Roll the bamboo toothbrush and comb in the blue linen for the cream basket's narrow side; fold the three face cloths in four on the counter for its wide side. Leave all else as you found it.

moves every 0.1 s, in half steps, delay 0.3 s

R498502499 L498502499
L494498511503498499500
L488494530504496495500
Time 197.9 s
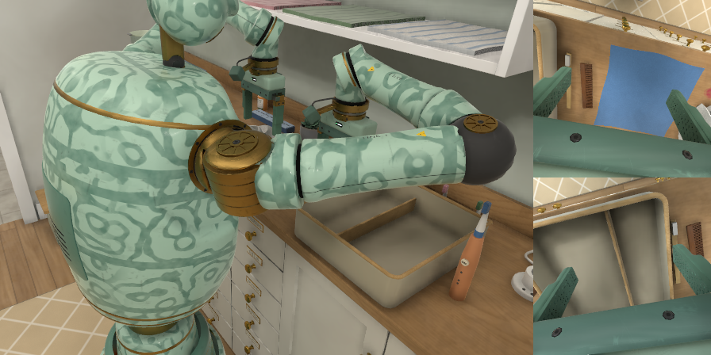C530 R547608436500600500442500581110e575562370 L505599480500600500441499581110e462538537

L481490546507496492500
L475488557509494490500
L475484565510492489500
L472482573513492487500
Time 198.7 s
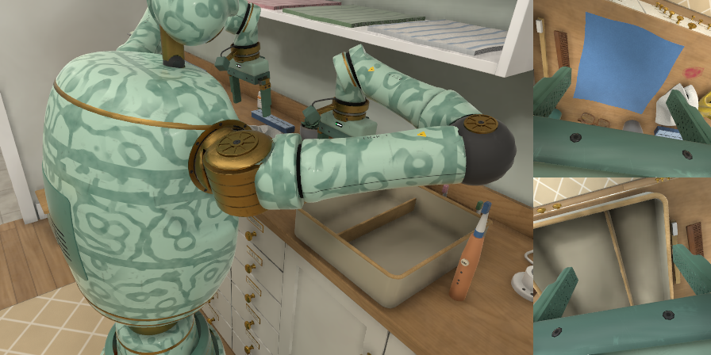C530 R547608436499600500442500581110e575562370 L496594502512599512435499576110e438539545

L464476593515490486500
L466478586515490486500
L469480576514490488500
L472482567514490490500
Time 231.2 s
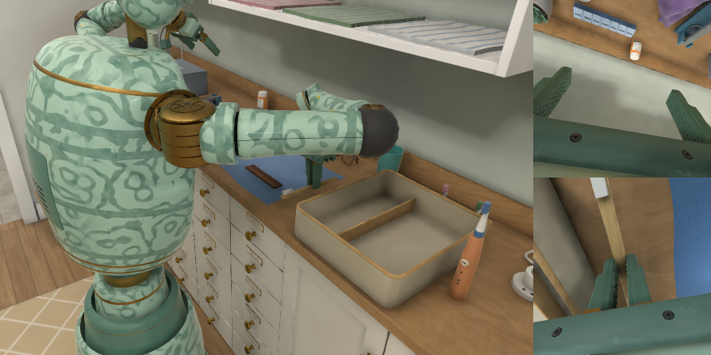C530 R539640478507599490448512584012e553574413 L460578580549570553426501567110e372564582

R471500531506528502500
R475502526504532501500
R477502526504534501500
R477504524504534501500
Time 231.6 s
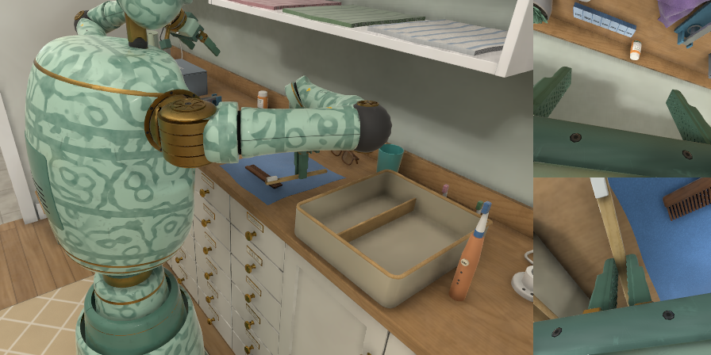C530 R531638488504600494467507594012e552576423 L460578580549570553426501567110e372564582

R478504522504534499500
R479504520504536499500e496516520
R481504519504536501500e494518517
R481504519504536501500e494514517
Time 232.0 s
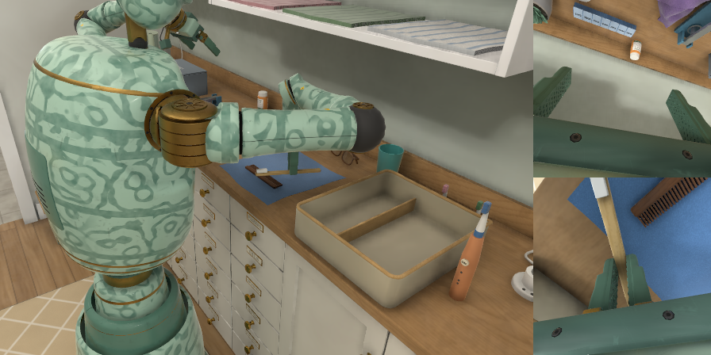C530 R526638493502600495489505599012e551579428 L460578580549570553426501567110e372564582

R481504519504536501500e494512517
R481504519504536499500
R481504519504536499500
R481506519504534501500
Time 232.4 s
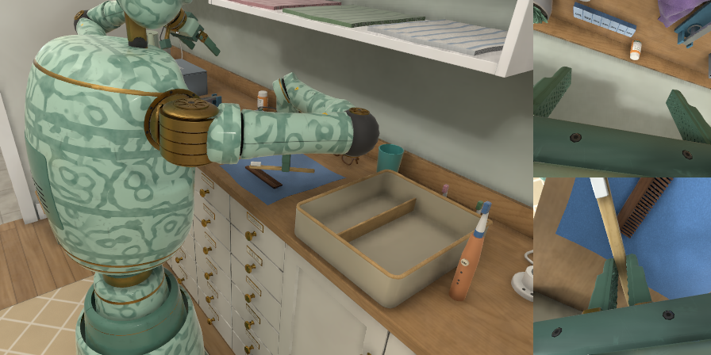C530 R522639498501600497520503598012e550584433 L460578580549570553426501567110e372564582

R479506520504532501500
R479506520502532501500
R479506520499530502500
R479508519497528503500
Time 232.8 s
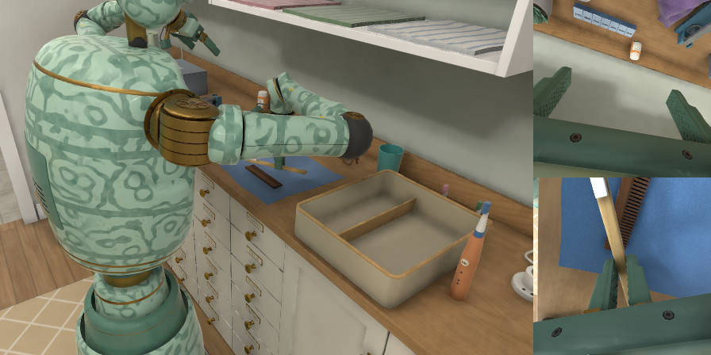C530 R517639502500600500545500589012e548587437 L460578580549570553426501567110e372564582

R479510519497526501500
R482512517499524502500
R485512514499522502500
R486514510499522502500
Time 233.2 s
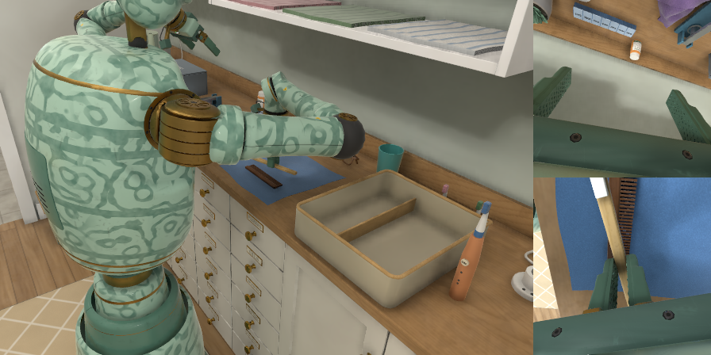C530 R513641507499600498564502577012e546590443 L460578580549570553426501567110e372564582

R488514511499520502500
R491516510499518502500
R494518506497516501500
R495524503500512500500e494518504
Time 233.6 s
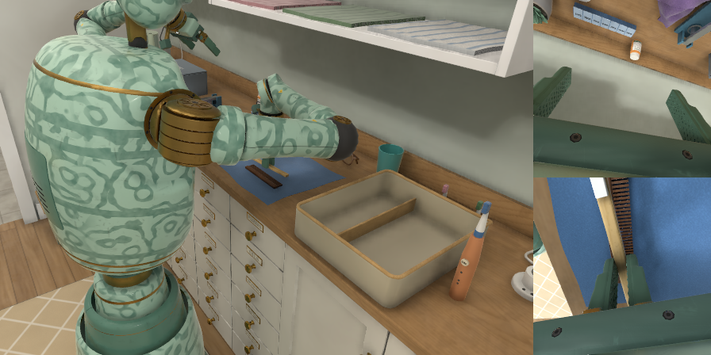C530 R510643509497600498574504567012e544592445 L460578580549570553426501567110e372564582

R496530501500506500500e496522501
R497522501
hold
R500502500
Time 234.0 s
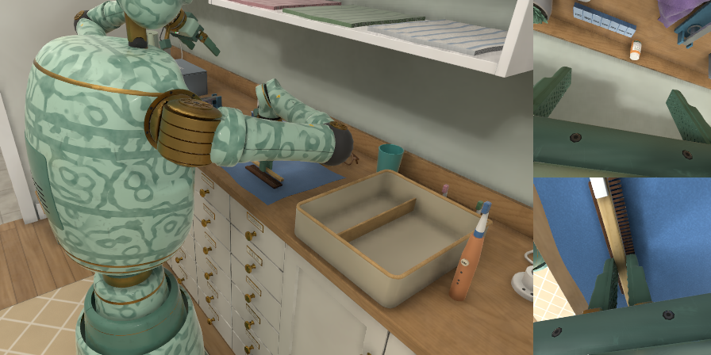C530 R509647510496600497581505558012e542596447 L460578580549570552426501567110e372564582

hold
R501502498500502500500
R500506500
R500510500
R500510500
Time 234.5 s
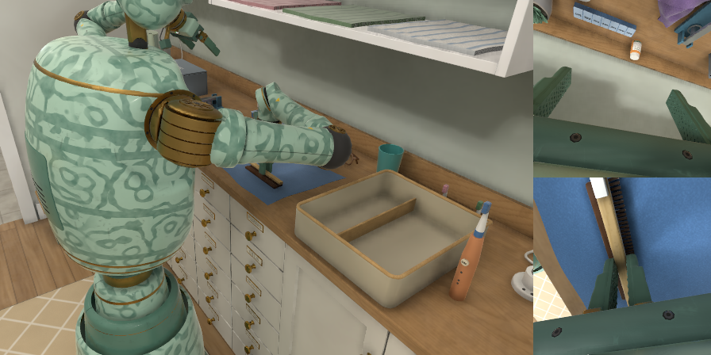C530 R509649511496600497581505558012e542598447 L460578580549570553426501567110e372564582

R500508500
R500508500
R501508498
R501508498
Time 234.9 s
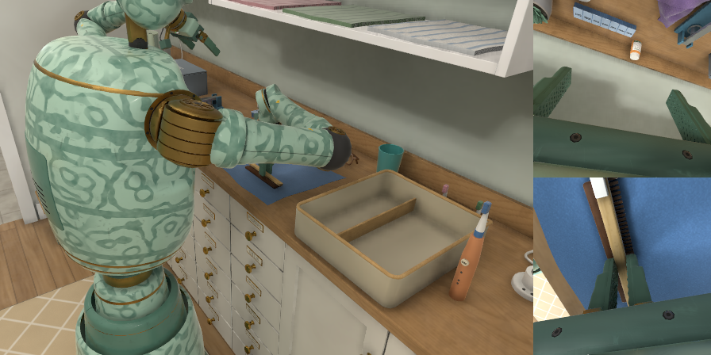C530 R509650511496600497582505558012e542599447 L460578580549570552426501567110e372564582

R500502500
hold
hold
hold
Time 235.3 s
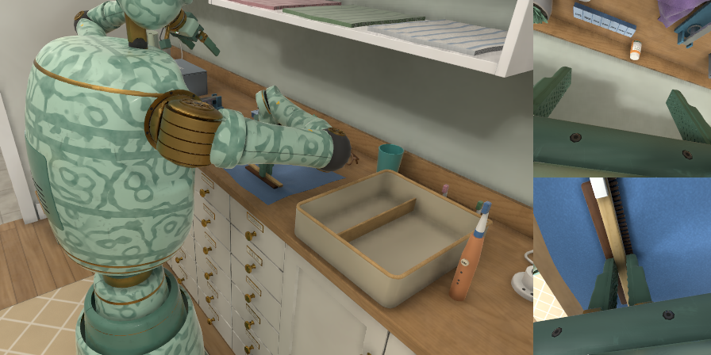C530 R509651511496600497582505558012e542599447 L459578580549570553426501567110e372564582

hold
hold
hold
R501502498500500500506
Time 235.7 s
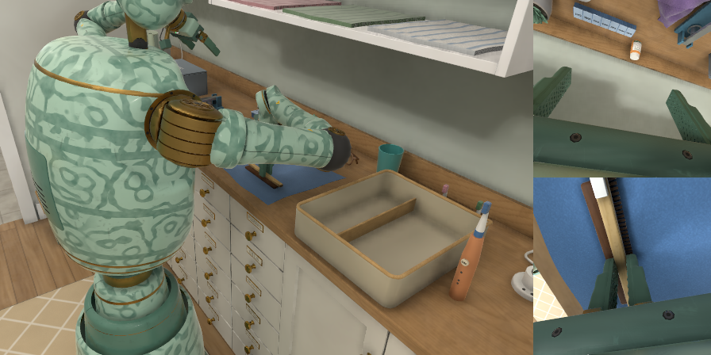C530 R509651511496600497582505558012e542599447 L460578580549570553426501567110e372564582

R501500498500500500512
hold
hold
R498498499
R498494499
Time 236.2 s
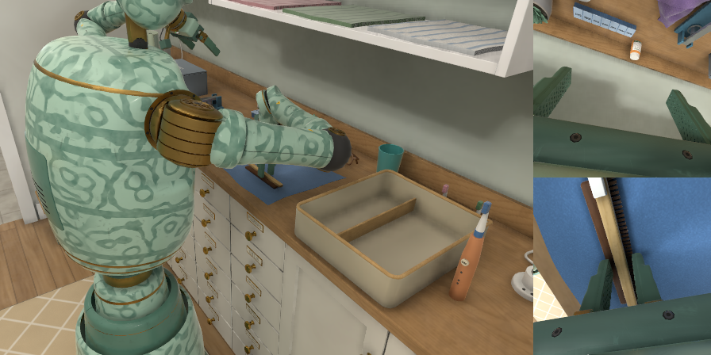C530 R509651511496600497582505558024e542599447 L460578580549570553426501567110e372564582

R500494500
hold
hold
hold
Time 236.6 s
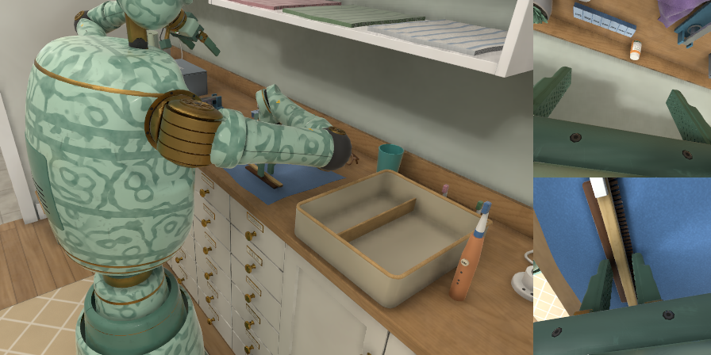C530 R509650511496600497582505558024e542598447 L460578580549570553426501567110e372564582

R499488497 L502508492499504504497
R497472497 L504514487498510508494
R498468493 L503518484496512511500
R497472489 L503518484496512511496
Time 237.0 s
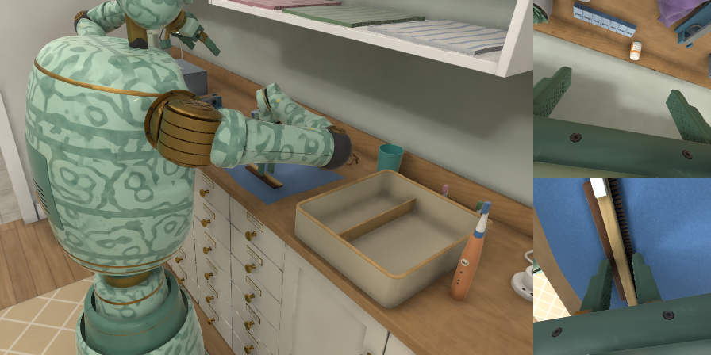C530 R509649511496600497582505558024e542598447 L460579579548571552427500568107e372564582

R500478475501500498500 L506518483498514512500
R501484458503500497503 L506520481498514512496
R502488442504500495500 L507520479496514511500
R503490432502500494500 L507522479496516513495
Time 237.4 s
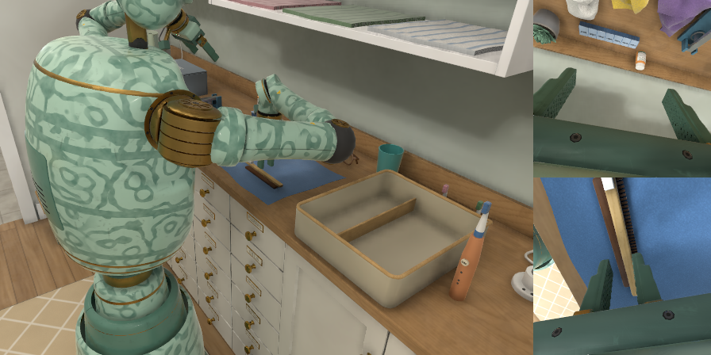C530 R509642508496600497582504558024e544594445 L461582576547576545434496575100e374563583

R501498433501500496500 L505524477495518515500
R498506441 L506526475497518516495
R499514451e507510460 L509528473496518518500
R498520460 L509528473494520517494
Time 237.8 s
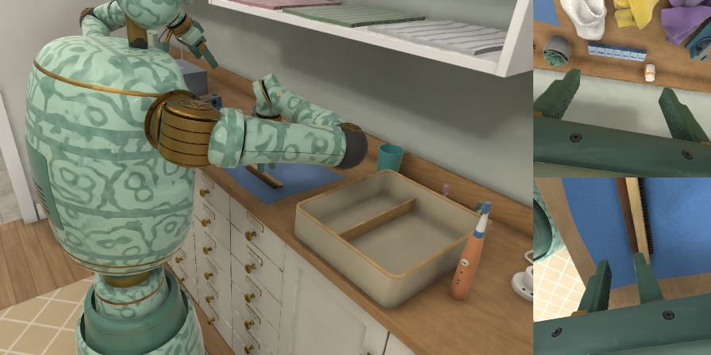C530 R509639494500600500582500558027e548593434 L462586571544582538444492583091e377561584

R498524466 L507530473494522519500
R497522472 L507532471494522519494
R497514484 L510534468495522522500
L510536468495524522494
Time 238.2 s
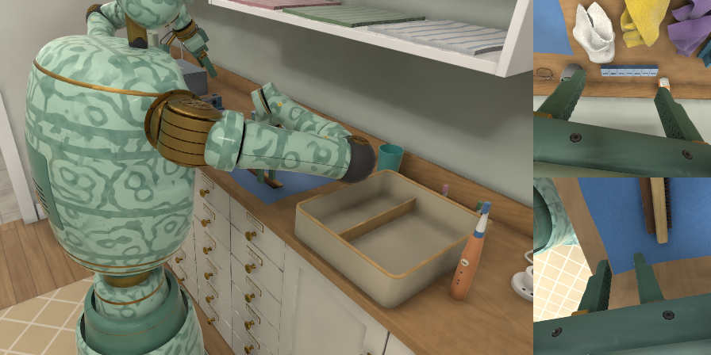C530 R509642486500600500582500558027e549595427 L464592566538587530457488589080e381560585

L509536465494528519500
L509536465494530517495
L512536464498532514500
L514536463498534512495
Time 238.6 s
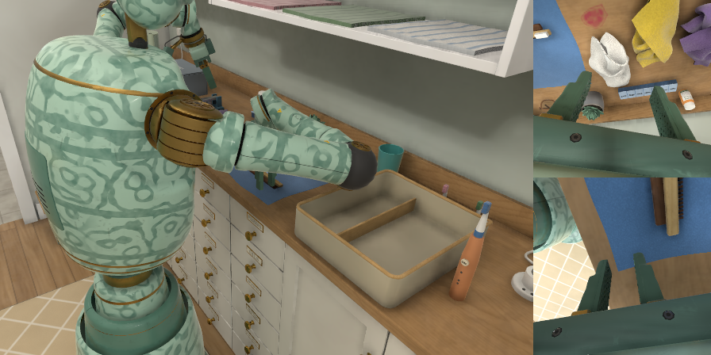C530 R509644483500600500582500558027e549597424 L466600559527594519478487597068e391557587

L514534463498534512500
L514532463498534512495
L514532463499534510500
L514532464499532510496
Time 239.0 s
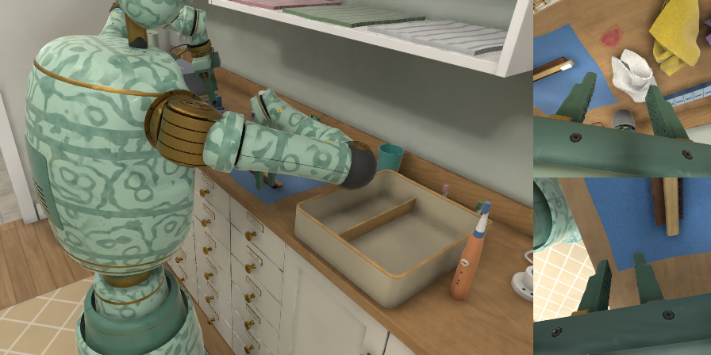C530 R509644483500600500582500558027e549597424 L469606552521597512501487599058e398557588

L514534464499532510500
L513534466497532510496
L511534466497530510500
L510534468499528510496
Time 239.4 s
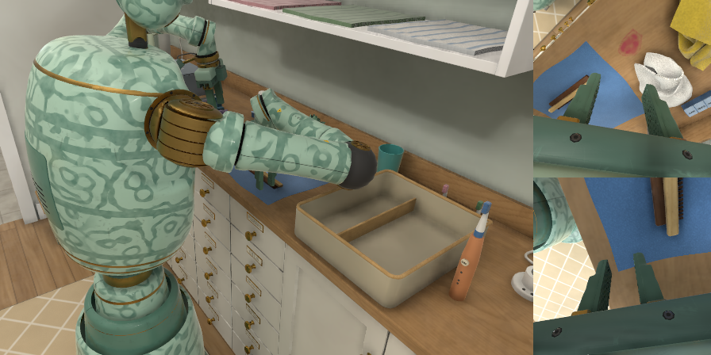C530 R509644483500600500582500558027e549597424 L472614543514599506530490595049e411559588

L512536470499528510500
L511536472498526508497
L511536474498524508500
L508534475499524508497
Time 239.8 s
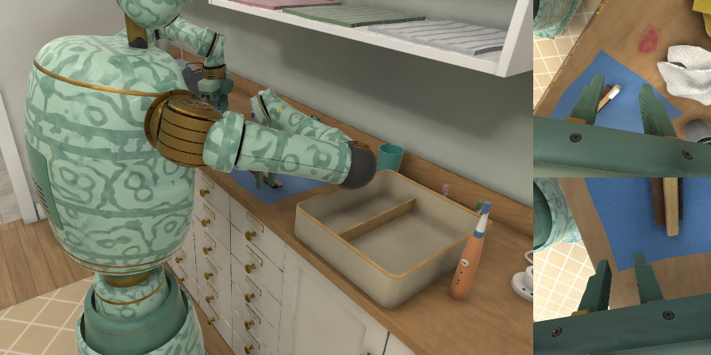C530 R509644483500600500582500558027e549597424 L475621536507600502551494586041e422562587

L507534477500522506500
L507536477499520504500
L507536479499518502500
L507540483499518502495
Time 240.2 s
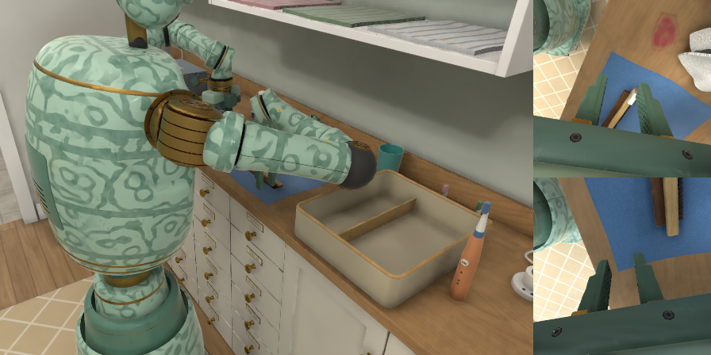C530 R509644483500600500582500558027e549597424 L477627531502600501565498576035e428566586

L507544483500516500500
L507544483500516500500
L507546485500516500500
L506542487501512498500
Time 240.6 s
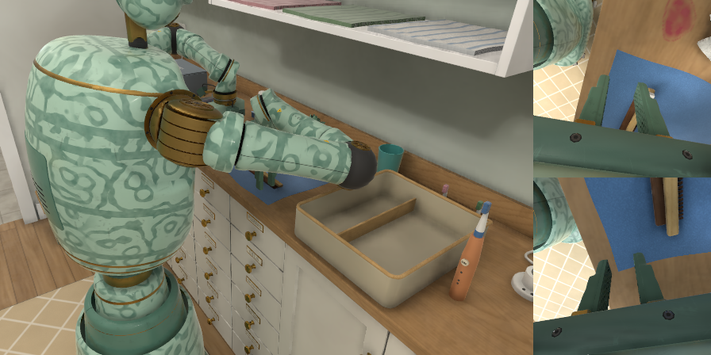C530 R509644483500600500582500558027e549597424 L479635527499600500575500567030e435572584

L503526490501508498500
L501510496500504500497
L500502500498500499497
hold
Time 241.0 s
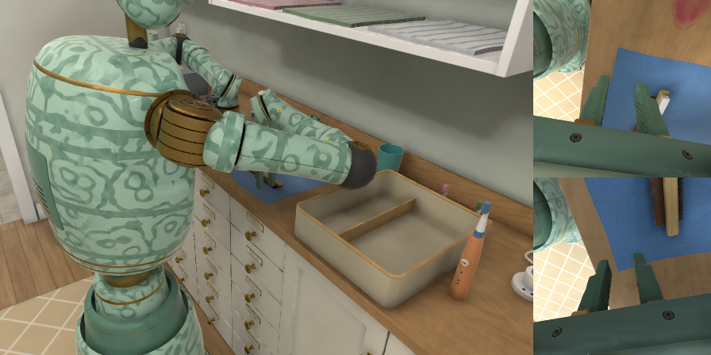C530 R509644483500600500582500558027e549597424 L480644524500600500582500558030e439580582

L498502499
hold
hold
hold
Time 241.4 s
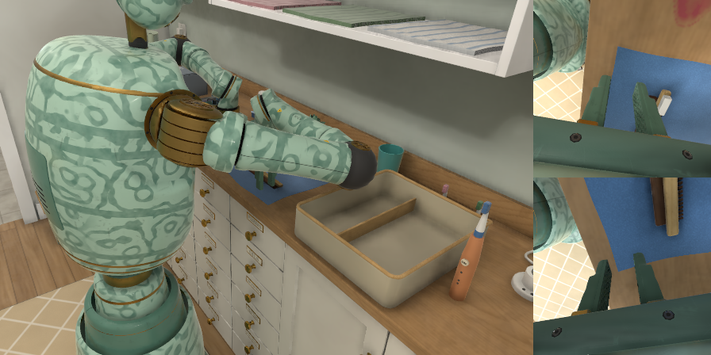C530 R509644483500600500582500558027e549597424 L480644524500600500582500558027e439580582

R502510501 L501510504
R506522502 L501520509
R508530502 L501530511
R506532500 L501534509
R503530499 L501530504
R500526500 L500524500
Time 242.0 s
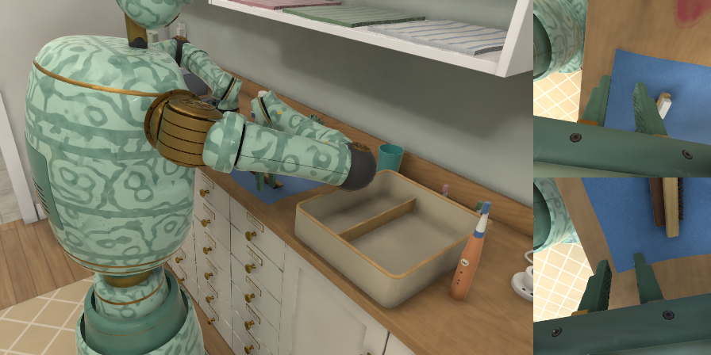C530 R509646483500600500582500558027e549598424 L481646525500600499582500558027e438582583

L498516499
hold
R498502499
hold
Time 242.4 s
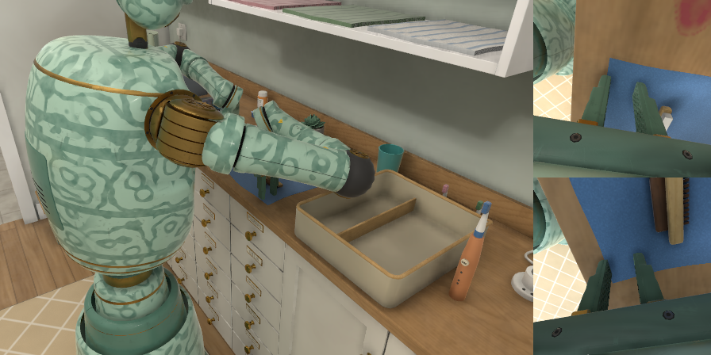C530 R510653484500600500582500558027e548601422 L481653526500600499582500558027e437586582

hold
R500502500
hold
R500504500 L500504500
R500508500 L500506500
R500508500
R500508500
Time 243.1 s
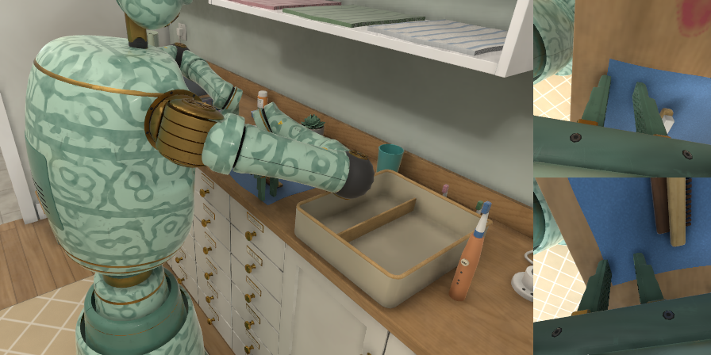C530 R510653484500600500582500558027e548601422 L481653526500600500582500558027e437586583

L498508499
hold
hold
R500506500
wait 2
R500506500501500498495 L500506500500500500495
hold
R502508501500500500496 L502506501500500500497
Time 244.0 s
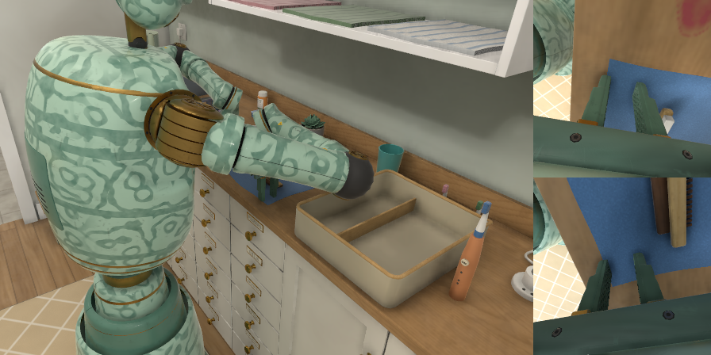C530 R510653484500600500582500558027e548601422 L481653526500600500582500558027e437586583

L501508503
R504506501500500500496 L501508503500500500495
L503506503
R503506503500500500495 L503506503500500500495
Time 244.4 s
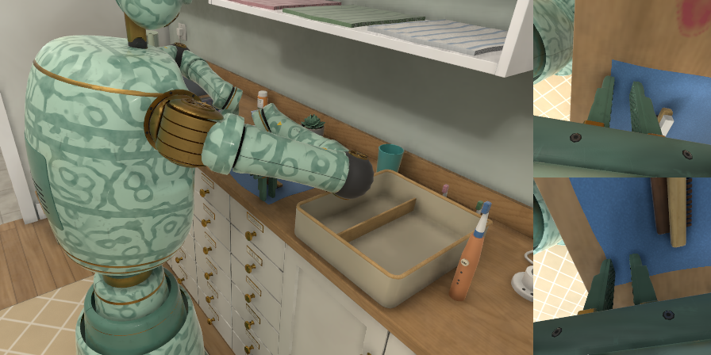C530 R510653484500600500582500558019e548601422 L481653526500600500582500558020e437586582

hold
R502508501500500500497 L502508501500500500497
R502508501 L504508501
R504506501500500500497 L503506503500500500497
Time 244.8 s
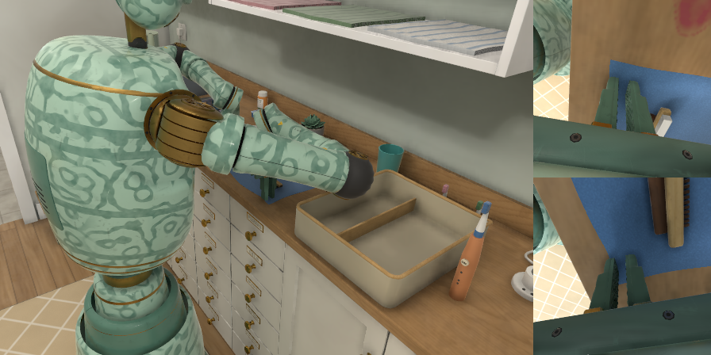C530 R511653484500600500582500558011e548601422 L481653527500600500582500558011e437586582

hold
R503508503 L503508503
hold
hold
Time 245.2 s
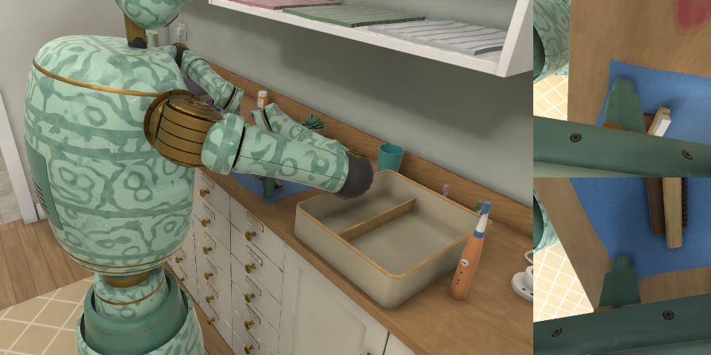C530 R511653484500600500582500558000e548601422 L482653527500600500582500558000e437586582

R502506501 L502506501
hold
R502508501
L500508500
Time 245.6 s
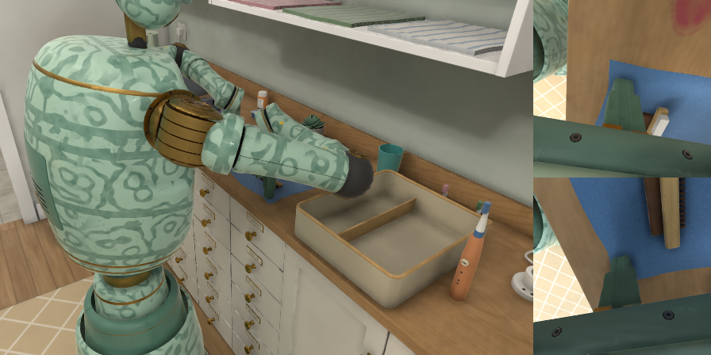C530 R511653485500600500582500558000e548601423 L482653527500600500582500558000e438586582

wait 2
R500502500 L499500502
R500494500501500498518 L499494502502500501518
R502490501 L502490501
R503490499500500500540 L501490503500500500540
R509492499500500500534 L503494509500500500534
